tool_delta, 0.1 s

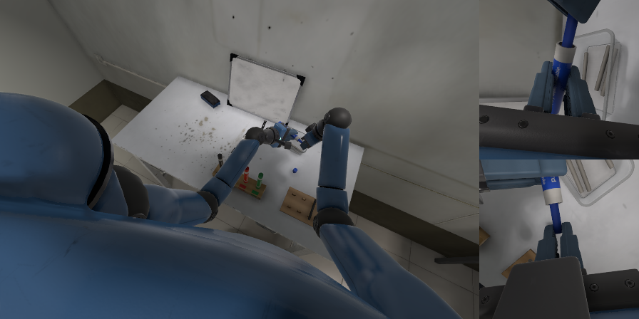R 277 683 450, -13 97 21, 85 0 52, 9. L 237 699 517, 79 46 39, -32 87 -38, 19. Base. Camera 1603, 0 87 49, 100 0 0

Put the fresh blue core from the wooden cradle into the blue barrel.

R512500505500500500499 L500500500500500500481
